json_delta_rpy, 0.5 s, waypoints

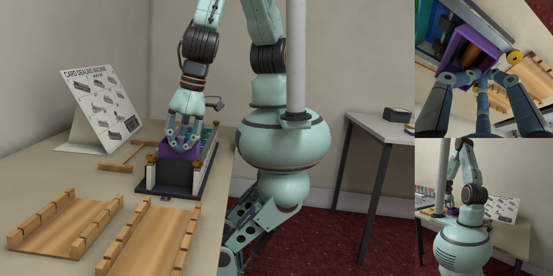R 203 395 122, 15 1 -99, -10 99 0, 0, tips 0 -13 144, 6 2 146, -4 -1 146. Base. Camera 61 1135 368, 9 -96 -28, -99 -12 7

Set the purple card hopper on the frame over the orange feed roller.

{"arm": {"position": {"x": 0.0, "y": 0.0, "z": -1.5}, "grip": 0.01, "thumb": {"thumb_x": 0.0, "thumb_y": -2.3, "thumb_z": 0.2}, "index": {"index_x": 2.2, "index_y": 0.6, "index_z": 0.2}, "middle": {"middle_x": -2.2, "middle_y": 1.1, "middle_z": 0.2}}, "base": {"forward": -0.1, "left": 0.1, "turn_left": 0.0}}
